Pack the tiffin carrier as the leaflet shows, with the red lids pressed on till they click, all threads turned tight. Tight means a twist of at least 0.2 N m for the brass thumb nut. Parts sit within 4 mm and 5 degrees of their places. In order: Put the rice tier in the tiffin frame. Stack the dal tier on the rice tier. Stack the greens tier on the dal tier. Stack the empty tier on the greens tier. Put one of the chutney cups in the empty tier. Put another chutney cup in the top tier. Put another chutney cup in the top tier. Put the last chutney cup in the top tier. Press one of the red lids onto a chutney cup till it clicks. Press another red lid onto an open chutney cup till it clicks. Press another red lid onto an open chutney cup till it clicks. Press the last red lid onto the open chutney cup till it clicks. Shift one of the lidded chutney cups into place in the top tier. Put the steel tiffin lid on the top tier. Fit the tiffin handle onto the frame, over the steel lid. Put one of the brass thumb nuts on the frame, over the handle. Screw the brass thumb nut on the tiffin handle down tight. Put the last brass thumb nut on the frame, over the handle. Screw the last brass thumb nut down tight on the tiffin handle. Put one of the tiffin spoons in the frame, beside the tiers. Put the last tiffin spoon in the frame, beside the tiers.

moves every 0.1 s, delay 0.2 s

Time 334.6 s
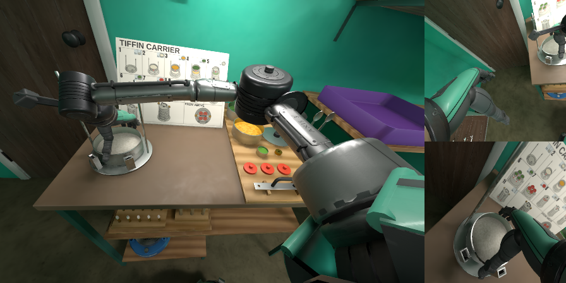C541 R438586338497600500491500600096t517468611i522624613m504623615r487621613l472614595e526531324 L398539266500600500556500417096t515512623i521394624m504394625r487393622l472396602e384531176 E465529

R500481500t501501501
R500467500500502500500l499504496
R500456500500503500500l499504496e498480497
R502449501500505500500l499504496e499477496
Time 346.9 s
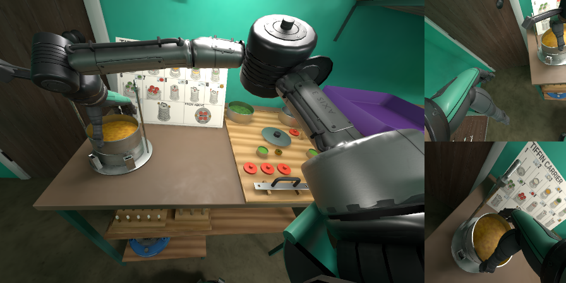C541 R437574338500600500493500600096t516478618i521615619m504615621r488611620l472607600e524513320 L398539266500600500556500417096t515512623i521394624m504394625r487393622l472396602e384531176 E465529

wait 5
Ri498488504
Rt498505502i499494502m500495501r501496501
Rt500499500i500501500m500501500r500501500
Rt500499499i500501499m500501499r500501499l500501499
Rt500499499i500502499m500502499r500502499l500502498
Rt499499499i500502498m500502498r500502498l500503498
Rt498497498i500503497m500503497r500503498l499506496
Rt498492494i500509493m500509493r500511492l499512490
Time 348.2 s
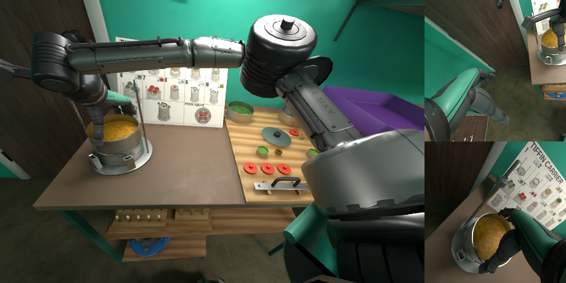C541 R437574338500600500493500600096t517476616i522617617m504617620r488614618l472607601e524513320 L398539266500600500556500417096t515512623i521394624m504394625r487393622l472396602e384531176 E465529

Rt499493495i500507495m500508494r500509493l499513488
Rr500508493l499509491
Ri499501500r500504496
R500493500
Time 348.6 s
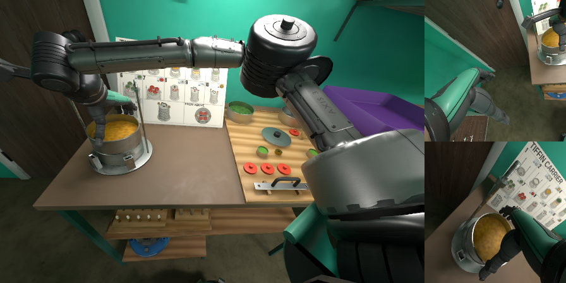C541 R437573338500600500493500600096t515468611i522625611m504625613r488623612l471619590e524513320 L398539266500600500556500417096t515512623i521394624m504394625r487393622l472396602e384531176 E465529

R500483500
R502469501
R503459502
R508453505e510481495
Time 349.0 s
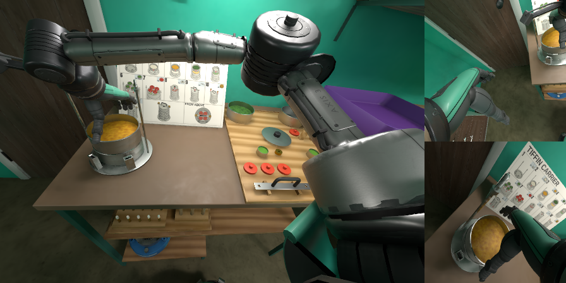C541 R437569338500600500493500600096t515468611i521625612m504626613r488626609l470621588e525512320 L398539266500600500556500417096t515512623i521394624m504394625r487393622l472396602e384531176 E465529

R515452510e516481496
R521454515e521484498
R527459519e524489500
R530463522500499500500e526490500
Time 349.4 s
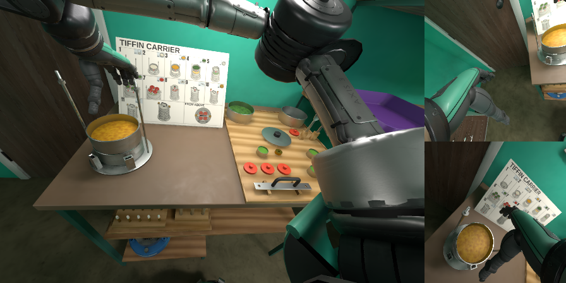C541 R442549341500600500493500600096t515468611i521625612m504626613r488626609l470621588e529505318 L398539266500600500556500417096t515512623i521394624m504394625r487393622l472396602e384531176 E465529

R533468525
R536470526
R538474527
R539476528
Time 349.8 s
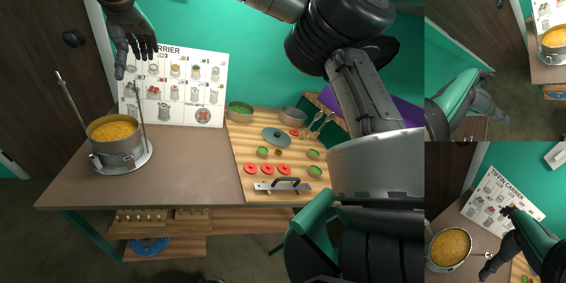C541 R455534351500600500492500600096t515468611i521625612m504626613r488626608l470621588e540501318 L398539266500600500556500417096t515512623i521394624m504394625r487393622l472396602e384531176 E465529

R540480529e528500498
R540484529e527501498
R541486530501500500500e525504499
R542488530e525505498
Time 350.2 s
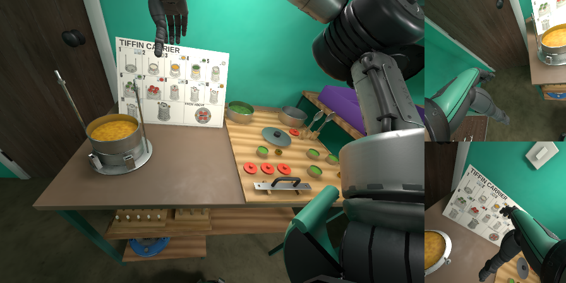C541 R475523365500600499492501600096t515468611i521625612m504626613r488626608l470621588e555502318 L398539266500600500556500417096t515512623i521394624m504394625r487393622l472396602e384531176 E465529

R543492530
R542494531
R542497531
R543501530
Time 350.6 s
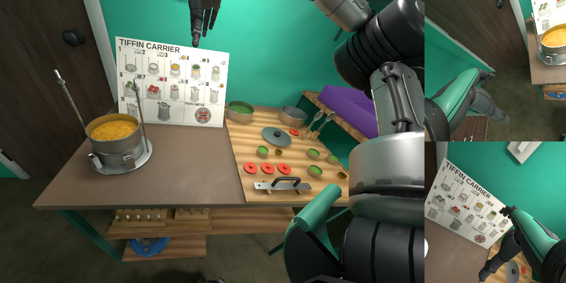C541 R491519376500600500492500600096t515468611i521625612m504626613r488626608l470621588e563504318 L398538266500600500556500417096t515512623i521394624m504394625r487393622l472396602e384531176 E465529

R543504530e518507497
R542509530
R541512530
R540518529
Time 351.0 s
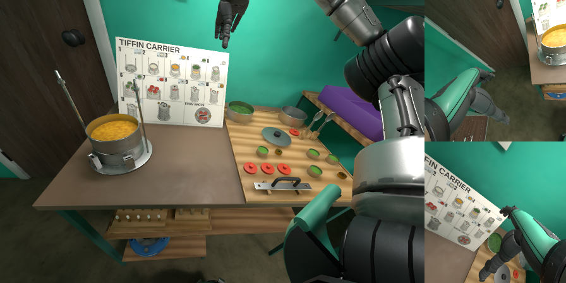C541 R511521391500600500492500600096t515468611i521625612m504626613r488626608l470621588e573509317 L398538266500600500556500417096t515512623i521394624m504394625r487393622l472396602e384531176 E465529

R539522528
R536527526
R534532524
R530537521e513512496
